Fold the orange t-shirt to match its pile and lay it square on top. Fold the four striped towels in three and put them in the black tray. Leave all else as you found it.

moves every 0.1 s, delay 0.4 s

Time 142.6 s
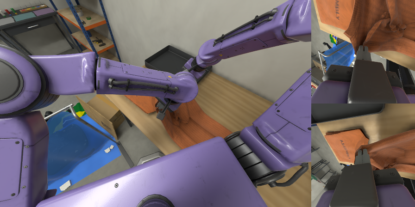C558 R536611361469592525571540442003e570508284 L502610317469592525571540442003e445530276 E482558

R477475525507500508500 L478475525506500508500
R477475526507500508500 L477475525507500508500
R477475526507500508500 L476475525507500508500e495496496
R476476526507500508500 L476476525507500508500
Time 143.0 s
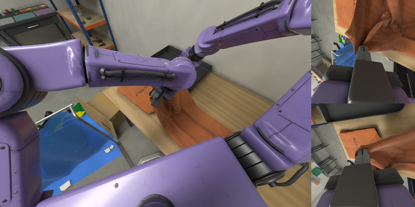C558 R529602369462587531567549444003e571508285 L496602325462587531567549445003e444528274 E482558

R475476526507500508500 L474477526507500508500
R474477527507500508500 L474477527507500508500
R474477527507500508500 L474477527507500508500e494499500
R474478526507500508500 L474478526507500508500e493501501
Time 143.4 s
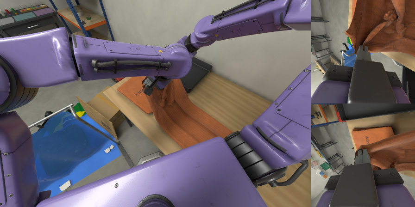C558 R520593379454581538562559449003e571510288 L487592335454580538562560449003e443526273 E482558

R474479526507501508500 L473479526507500508500
R473480526507500508500 L473480525506500508500
R473480526507500508500 L473480525506500508500
R472481525507500508500 L472481525507500508500e493503503
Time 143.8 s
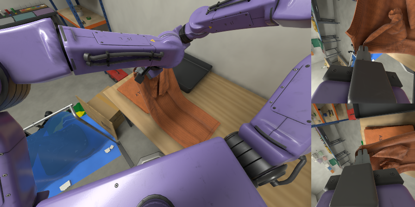C558 R511584389447572544556569454003e571513293 L478583345446572544555570454003e441525272 E482558

R472481524507500508500 L471482525507500508500
R470482523507500508500 L470482524507500508500
R470482523507500508500 L470482523507500508500
R469483522507500509500 L470483522507500508500e490504502
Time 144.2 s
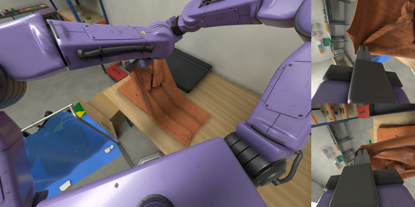C558 R499575400439562550548579461003e568517301 L466575356439561550547579461003e438526273 E482558

R469483522507500509500 L469483522507500508500
R468484522507500508500 L468484522506500508500
R468484522507501508500 L467485521506500508500
R470486519506501507500 L469486519506500507500
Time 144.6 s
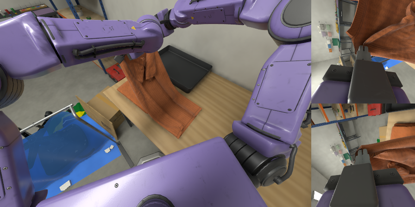C558 R490570408434552554541585467003e565521306 L456569364434551554540586467003e436527273 E482558

R473488517506500507500 L473488516506501506500e489504502
R479491512505500505500 L480491512505501505500
R486493509503500504500 L485494509503500504500
R492496505 L492496505
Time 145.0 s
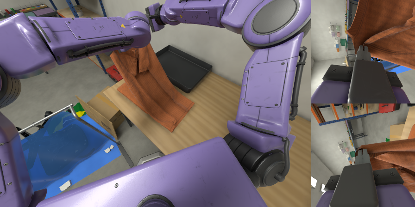C558 R476563417429539559530592475003e558529314 L443563373429539558530592475003e432528274 E482558

R497498502501500501500 L498497501501500501500
hold
L500499499
hold
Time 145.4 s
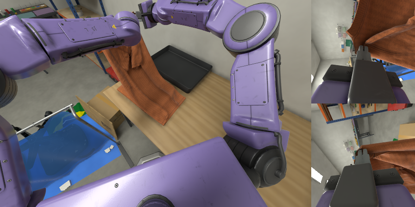C558 R469560421427532561525595480003e553534317 L435560378427532560524595480003e430530275 E482558

hold
hold
hold
hold
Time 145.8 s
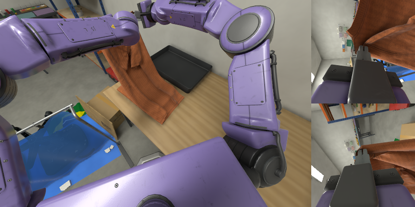C558 R468560422427531561524595480003e553534318 L435559378427531561524595481003e430530275 E482558

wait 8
R498498501500500501500 L499499501
R496495502501500501500 L497497502501500501500
R494493504501500502500 L494494504501500502500
R492491505502500502500 L491491505502500502500
R491489507502500503500 L489489507502500503500
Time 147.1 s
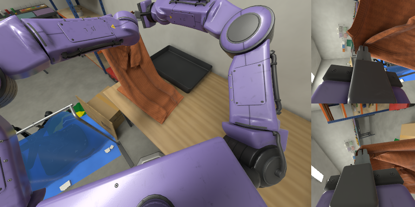C558 R469560422427531561524595480003e553534318 L435559378427531561524595480003e430530275 E482558

R489487507503500503500 L488488508502500503500
R488486508503500504500 L488488509502500503500
R488486508503500504500 L488487509503500503500
R489487508503500503500 L490489508503500503500
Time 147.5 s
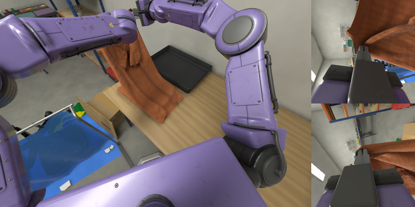C558 R466557424426528561522596482003e550536319 L432556380426528561522596482003e429530275 E482558

R491488507502500503500 L491490506502500503500
R492491505502500502500 L493492504502500502500e497503502
R495493503 L494493503
R497496501501500501500 L497496502501500501500
